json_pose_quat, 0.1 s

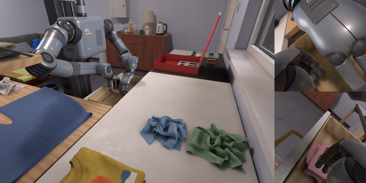R 266 -39 705, 0 1 -100, 1 100 1, 35, tips 16 21 124, 26 72 125, 6 72 125, -15 73 121. L 362 -47 707, -1 -1 -100, 1 100 -1, 35, tips 17 -21 123, 26 -72 125, 6 -72 124, -15 -73 121. Base. Camera 801 -860 1199, -34 81 -47, 92 39 0
{"right": {"position": [0.266, -0.039, 0.705], "rotation": [0.001, -0.004, -1.000, -0.006], "gripper": 0.035, "thumb": [0.016, 0.021, 0.124], "index": [0.026, 0.072, 0.125], "middle": [0.006, 0.072, 0.125], "ring": [-0.015, 0.073, 0.121]}, "left": {"position": [0.362, -0.047, 0.707], "rotation": [0.003, -0.004, -1.000, 0.007], "gripper": 0.035, "thumb": [0.017, -0.021, 0.123], "index": [0.026, -0.072, 0.125], "middle": [0.006, -0.072, 0.124], "ring": [-0.015, -0.073, 0.121]}, "base": [0.000, 0.000, 0.000]}

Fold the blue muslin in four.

{"right": {"position": [0.267, -0.041, 0.711], "rotation": [0.003, -0.002, -1.000, -0.006], "thumb": [0.017, 0.022, 0.124], "index": [0.026, 0.073, 0.125]}, "left": {"position": [0.362, -0.048, 0.714], "thumb": [0.017, -0.022, 0.123], "index": [0.026, -0.072, 0.124], "middle": [0.006, -0.073, 0.124]}}
